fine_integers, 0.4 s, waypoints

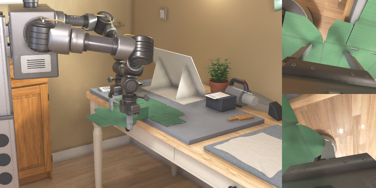R 453 -108 29, 0 0 -100, 27 -96 1, 0. L 484 154 39, 0 0 -100, 96 27 0, 109. Base. Camera -52 -1805 733, 30 91 -29, 95 -31 1
45296,-10843,2910,31081,4211,15,0,48406,15445,3879,-19000,-25002,43,10922,0,0,0

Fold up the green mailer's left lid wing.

45285,-10085,4956,31133,4214,-31,31,48356,15488,2970,-18892,-24762,562,11000,2,0,6
